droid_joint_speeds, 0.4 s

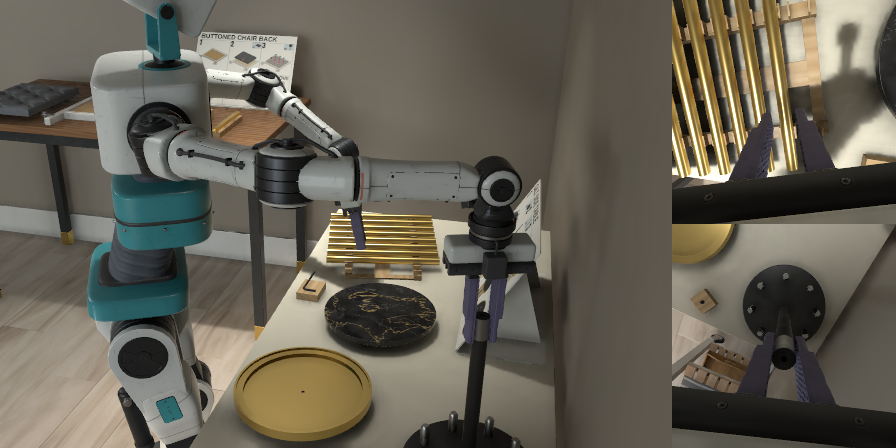R joints 102 59 -108 50 -80 88 89, 515 -569 286, 0 1 -100, 99 -16 0, 25. L joints 75 34 -104 87 65 -65 46, 530 191 83, 20 6 -98, -27 -96 -11, 29. Torso joints 400. Base. Camera 62 -1467 930, 21 88 -42, 97 -23 0

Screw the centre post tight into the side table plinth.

[-0.01, 0.01, 0.02, 0.00, 0.00, -0.01, 2.01, 1.00, 0.00, 0.00, 0.00, 0.00, 0.00, 0.00, 0.00, 0.77, 0.000, 0.000, 0.000, 0.000]
